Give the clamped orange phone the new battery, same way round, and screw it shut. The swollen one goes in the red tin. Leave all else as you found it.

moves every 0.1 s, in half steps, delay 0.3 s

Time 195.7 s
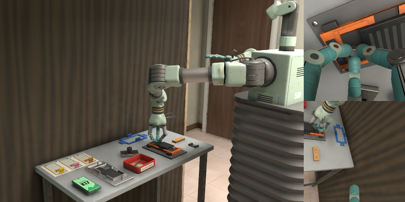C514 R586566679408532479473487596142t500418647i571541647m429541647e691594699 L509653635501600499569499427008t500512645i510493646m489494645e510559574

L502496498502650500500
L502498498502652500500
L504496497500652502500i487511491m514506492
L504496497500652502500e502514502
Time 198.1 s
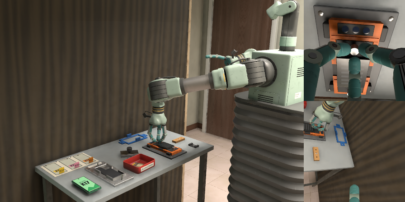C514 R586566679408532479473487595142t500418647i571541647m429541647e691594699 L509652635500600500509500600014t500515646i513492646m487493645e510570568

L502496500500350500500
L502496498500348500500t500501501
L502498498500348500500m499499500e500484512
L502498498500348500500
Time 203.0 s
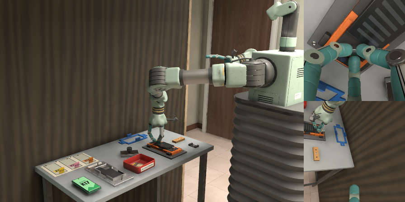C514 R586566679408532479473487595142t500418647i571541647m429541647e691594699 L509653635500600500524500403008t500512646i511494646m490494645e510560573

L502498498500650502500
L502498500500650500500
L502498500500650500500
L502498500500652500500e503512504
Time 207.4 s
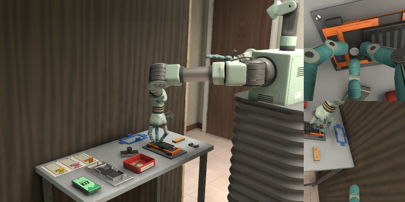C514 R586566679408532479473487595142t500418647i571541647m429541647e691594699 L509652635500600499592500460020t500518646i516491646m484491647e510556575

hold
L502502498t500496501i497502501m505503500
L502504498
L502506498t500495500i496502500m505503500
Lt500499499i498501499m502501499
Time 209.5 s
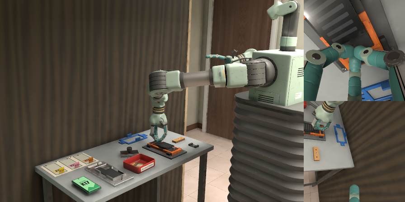C514 R586566679408532479473487595142t500418647i571541647m429541647e691594699 L509652635499600501422500437001t500507644i508496644m492497645e509564571

L500504498500652502500e502516500
L500504498500652502500i483509488
L500504500500652502500
L500504500500652502500
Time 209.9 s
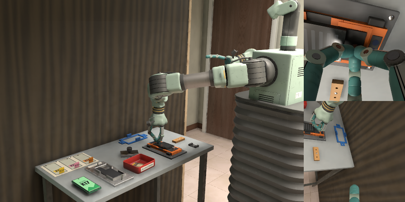C514 R586566679408532479473487595142t500418647i571541647m429541647e691594699 L509652635500600501403499525001t500507644i508496644m492496645e510567569

L500504500500654502500
L502506500500654502500
L502506500500628502500t500490494m519508488
L502506500500584500500i485511489m518508488
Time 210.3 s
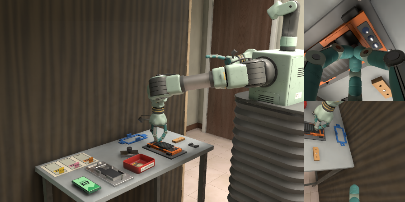C514 R586566679408532479473487595142t500418647i571541647m429541647e691594699 L509652635500600501452499588001t500507644i506494644m491498645e510569568

L502506500500542500500
Lm519507488
hold
hold
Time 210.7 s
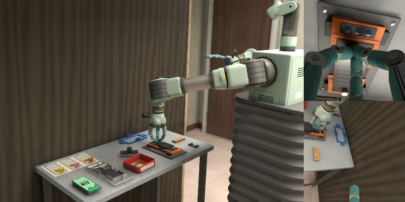C514 R586566679408532479473487595142t500418647i571541647m429541647e691594699 L509652635501600501514499599001t500507644i506492644m490499645e510571568

L504504499i486512489m519507488
L504502499t500496497i492509493m513504492
L504498499t500506501i503502499m501497499
L504496497500502500500t500513503i511497502m493492502
L502488500t500514504i512497503m491491503
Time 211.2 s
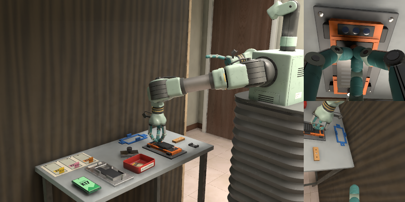C514 R586566679408532479473487595142t500418647i571541647m429541647e691594699 L509652635501600501518499598002t500507644i505492644m490499645e510571568

L502480498502502502500i512497503m491492503e498488498
L504468497510500502500t500511501i512495501m490493501e493482483
L505458493521500505500t500516500i515492500m486491500
L507450491536500509500t500523500i520489500m480489500
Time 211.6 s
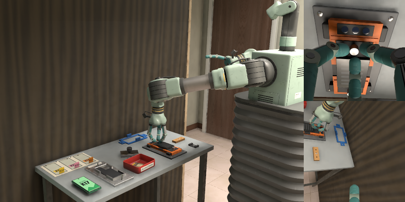C514 R586566680408532479473487596142t500418647i571541647m429541647e691594699 L509652636501600501519499598023t500520647i516490646m483491647e510570568

L510442486548500511500t500521500i518489500m481489500
L516434483557500514500
L521428481559500513500
L527422480561500513500
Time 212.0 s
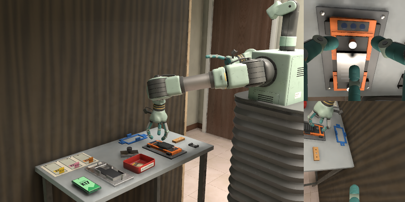C514 R586566679408532479473487595142t500418647i571541647m429541647e691594699 L509645635497599517519484597066t500542647i535480647m465480647e508567557

L529424479561500513500
L531428479561500513500i501500500
L531436479561500513500
L530444481552500512500
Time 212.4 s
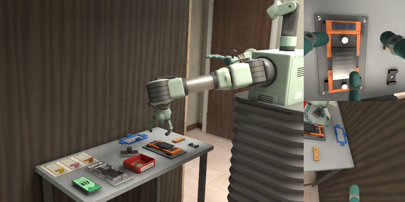C514 R586566679408532479473487595142t500418647i571541647m429541647e691594699 L512633633489587547521455587079t500548647i541476646m459476647e509566537

L526454484542500510500
L519468489527502506500
hold
hold
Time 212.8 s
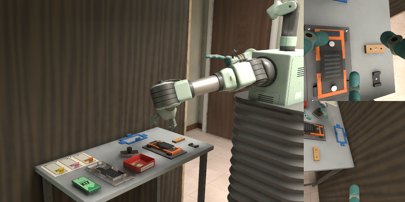C514 R586566679408532479473487595142t500418647i571541647m429541647e691594699 L517623631484569571524433570079t500548647i541476646m459476647e513566522

hold
hold
hold
hold
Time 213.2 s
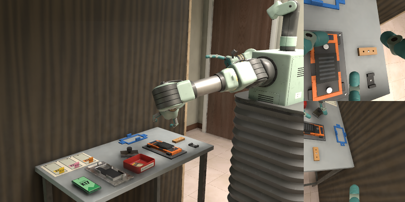C514 R586566679408533479473487595142t500418647i571541647m429541647e691594699 L518621630484564575526429566079t500548647i541476646m459476647e514566519

hold
hold
hold
hold
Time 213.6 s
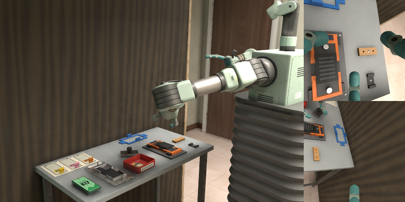C514 R586566679408532479473487595142t500418647i571541647m429541647e691594699 L518621630484564575526429566079t500548647i541476646m459476647e514566519

hold
hold
hold
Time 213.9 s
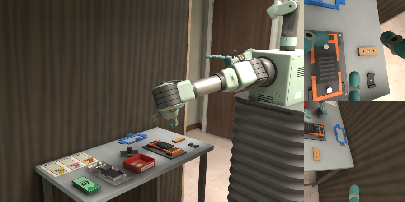C514 R586566679408532479473487595142t500418647i571541647m429541647e691594699 L518621630484564575526429566079t500548647i541476646m459476647e514566519

hold
hold
hold
hold
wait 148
done
